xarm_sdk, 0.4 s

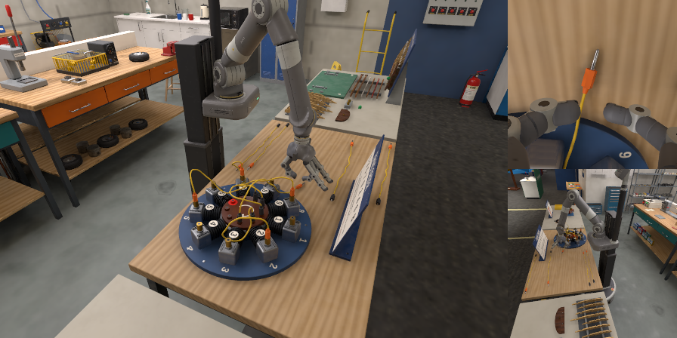R 447 -229 903, 3 -2 -100, 97 -24 4, 24, tips 0 -25 158, 30 122 159, 0 22 160, -30 122 159. Base. Camera 571 -1275 1644, -25 79 -56, 96 29 0
arm.set_servo_cartesian([447.1, -229.3, 903.0, 177.9, 0.6, 76.3])
arm.set_gripper_position(133)
arm.move_thumb(0.0, -25.0, 158.2)
arm.move_index(30.3, 122.4, 159.1)
arm.move_middle(0.0, 22.2, 160.0)
arm.move_ring(-30.3, 122.2, 159.3)
base.move(0.0, 0.0, 0.0)

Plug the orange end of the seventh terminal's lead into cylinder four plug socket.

arm.set_servo_cartesian([449.4, -219.4, 883.1, 177.9, -0.1, 67.5])
arm.set_gripper_position(134)
arm.move_thumb(0.0, -24.9, 158.2)
arm.move_index(30.3, 125.7, 155.9)
arm.move_middle(0.0, 22.4, 160.1)
arm.move_ring(-30.3, 125.5, 156.0)
base.move(-0.1, 0.0, 0.0)
